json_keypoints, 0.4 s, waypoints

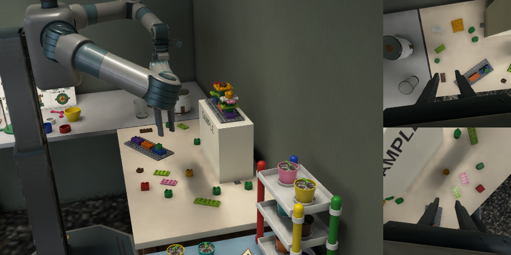R 427 -217 176, 2 -4 -100, -88 -47 0, 48. L 509 151 245, 0 0 -100, -5 -100 0, 48. Base. Camera 109 -1808 911, 24 88 -41, 96 -28 -5
{"right": {"points": [424.6, -212.7, 296.3, 457.4, -201.3, 176.5, 397.2, -233.1, 176.3]}, "left": {"points": [508.6, 150.7, 364.9, 506.9, 116.8, 244.9, 510.3, 185.0, 245.0]}, "base": [0.0, 0.0, 0.000]}

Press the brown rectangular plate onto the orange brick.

{"right": {"points": [430.7, -249.4, 297.4, 460.8, -233.9, 177.4, 400.7, -265.6, 177.4]}, "left": {"points": [427.2, 188.3, 223.7, 424.8, 154.5, 103.6, 429.8, 222.6, 103.7]}, "base": [0.1, -0.1, 0.000]}
